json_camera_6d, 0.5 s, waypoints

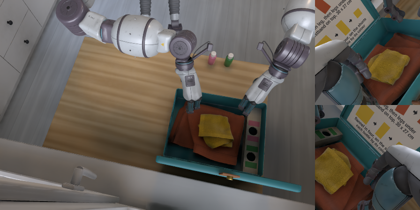R 135 -21 1004, 4 38 92, 14 91 -38, 37, tips 21 29 153, 29 87 154, 6 86 154. L 366 -12 995, 4 38 92, 60 -75 28, 43, tips 21 -26 153, 30 -90 154, 6 -90 154. Camera 1873, -4 -37 -93
{"right": {"position": [0.135, -0.021, 1.004], "rotation": [0.989, -0.148, 0.017, 0.143, 0.913, -0.381], "gripper": 0.037, "thumb": [0.021, 0.029, 0.153], "index": [0.029, 0.087, 0.154], "middle": [0.006, 0.086, 0.154]}, "left": {"position": [0.366, -0.012, 0.995], "rotation": [-0.798, -0.542, 0.262, 0.601, -0.748, 0.282], "gripper": 0.043, "thumb": [0.021, -0.026, 0.153], "index": [0.030, -0.090, 0.154], "middle": [0.006, -0.090, 0.154]}}

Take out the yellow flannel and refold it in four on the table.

{"right": {"position": [0.149, 0.010, 1.007], "rotation": [0.998, -0.068, -0.018, 0.059, 0.954, -0.295], "gripper": 0.033, "thumb": [0.022, 0.034, 0.153], "index": [0.029, 0.085, 0.154], "middle": [0.006, 0.085, 0.154]}, "left": {"position": [0.366, -0.012, 0.995], "rotation": [-0.799, -0.542, 0.260, 0.600, -0.749, 0.282], "gripper": 0.044, "thumb": [0.021, -0.026, 0.153], "index": [0.030, -0.090, 0.154], "middle": [0.006, -0.090, 0.154]}}
